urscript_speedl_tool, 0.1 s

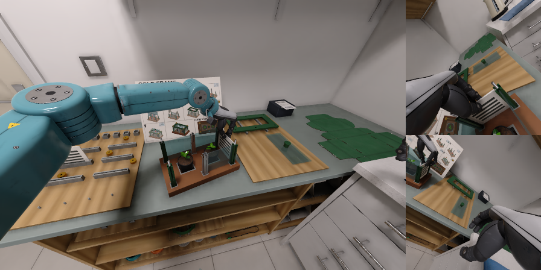R 457 220 181, 0 100 0, 4 0 100, 46, tips 15 16 124, 24 77 125, 6 77 125. L 92 322 425, 9 100 4, -86 10 -51, 3, tips 15 -37 124, 24 -52 126, 6 -56 125. Base. Head 6 37. Camera 1272, 0 61 80, 100 0 0

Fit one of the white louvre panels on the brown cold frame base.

speedl(in_tool([0.000, 0.000, 0.000, 0.00, 0.00, 0.00]), a=5) # right
rq_move(133) # right
set_thumb([0.000, 0.000, 0.000]) # right
set_index([0.000, 0.000, 0.000]) # right
set_middle([0.000, 0.000, 0.000]) # right
speedl(in_tool([-0.008, 0.000, -0.182, 0.00, -0.01, -0.04]), a=5) # left
rq_move(226) # left
set_thumb([0.000, 0.050, -0.006]) # left
set_index([-0.003, -0.073, -0.009]) # left
set_middle([0.000, -0.036, -0.002]) # left
set_base([0.000, 0.000, 0.00])
set_head([0.00, 0.00])
